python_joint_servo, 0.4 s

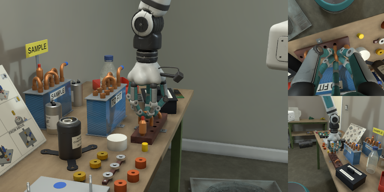R joints -4 44 114 0 21 -33, 523 30 76, 1 0 -100, 80 60 0, 22, tips 0 -21 146, 15 -5 146, 9 10 147, -14 18 146, -10 -4 146. Torso joints 760. Base. Camera 22 862 414, 50 -82 -29, -85 -52 1
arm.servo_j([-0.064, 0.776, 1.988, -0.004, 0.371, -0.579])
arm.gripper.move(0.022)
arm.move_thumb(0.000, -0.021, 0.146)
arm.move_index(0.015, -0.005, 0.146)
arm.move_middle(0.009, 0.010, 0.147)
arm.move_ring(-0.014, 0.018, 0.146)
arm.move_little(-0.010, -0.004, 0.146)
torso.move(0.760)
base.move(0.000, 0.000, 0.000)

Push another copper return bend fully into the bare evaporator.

arm.servo_j([-0.083, 0.589, 1.951, 0.001, 0.600, -0.361])
arm.gripper.move(0.007)
arm.move_thumb(0.000, -0.017, 0.144)
arm.move_index(0.009, -0.003, 0.143)
arm.move_middle(0.002, 0.003, 0.142)
arm.move_ring(-0.010, 0.013, 0.143)
arm.move_little(-0.002, -0.001, 0.142)
